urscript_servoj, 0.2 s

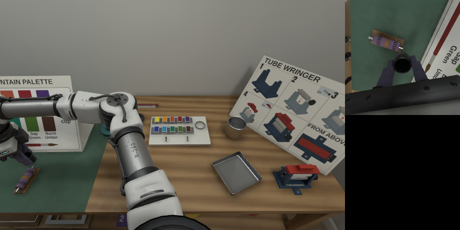R joints -17 90 -87 81 88 -93 157, 565 501 80, 1 1 -100, 86 50 2, 36. Torso joints 654. Base. Head 0 45. Camera 252 0 598, 71 0 -71, 0 -100 0
servoj([-0.2933, 1.5663, -1.5142, 1.4110, 1.5409, -1.6172, 2.7446])
rq_move(171)
set_torso([0.654])
set_base([0.000, 0.000, 0.0000])
set_head([0.0001, 0.7837])

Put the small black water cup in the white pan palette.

servoj([-0.1106, 1.5633, -1.5129, 1.6292, 1.5600, -1.6280, 2.7811])
rq_move(255)
set_torso([0.653])
